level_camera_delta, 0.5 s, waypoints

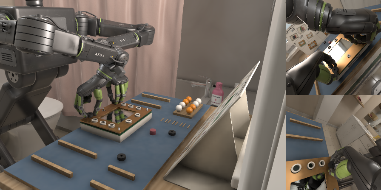R -178 357 777, -1 100 0, -93 -1 -37, 17, tips 14 30 124, 24 63 125, 7 63 124, -10 40 63, -21 39 57. L -105 354 907, 0 100 0, -71 0 71, 19, tips 15 -30 124, 24 -65 126, 6 -64 125, -10 -41 66, -21 -39 59. Base. Camera 423, 1 34 94, 100 -3 0

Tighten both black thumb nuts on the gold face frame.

R500499499499597500485t502511497i499496499m499496499r500500495l500501496 L500500500501597501483t501485496i499509497m499507498r500500496l501500497 B500500500
